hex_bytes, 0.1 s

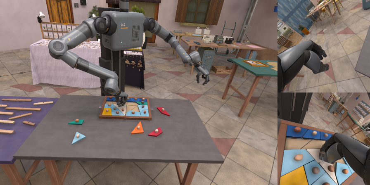R -93 639 947, 0 100 1, 60 -1 80, 10, tips 16 34 124, 25 60 125, 6 60 125, -14 43 56. L 548 523 1156, 1 100 -1, -85 1 53, 27, tips 17 -25 123, 25 -68 125, 6 -69 125, -13 -40 67. Base. Camera 674, 3 49 87, 100 -6 0

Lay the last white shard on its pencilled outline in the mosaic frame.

800800800800800800D9C8017DE80380080F7FF80080F800800800800800800800800800800B86800800800800800800800800800800800800800800800
